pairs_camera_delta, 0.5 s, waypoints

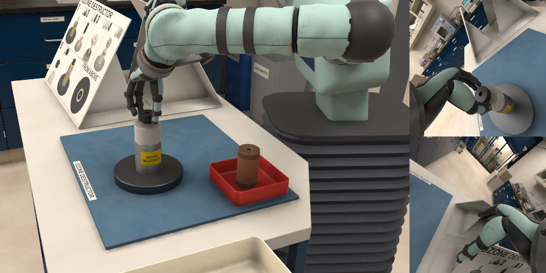R -89 -282 1105, -3 90 43, -100 0 -7, 81, tips 13 -10 103, 18 89 104, 3 90 105. L -111 -44 852, -3 90 44, 65 35 -67, 42, tips 12 -12 104, 17 -66 105, 3 -66 105. Base. Camera 1341, 3 -90 -43

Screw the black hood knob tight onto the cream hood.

R: position x=+1 y=+0 z=+0 rotation rx=+0.0 ry=-0.1 rz=+0.1 | L: position x=+1 y=+0 z=+1 rotation rx=+0.0 ry=+0.0 rz=-0.1 grip=-10 thumb thumb_x=+0 thumb_y=-5 thumb_z=+0 index index_x=+0 index_y=+5 index_z=+0 middle middle_x=+0 middle_y=+5 middle_z=+0 | base forward=+0 left=+0 turn_left=+0.0
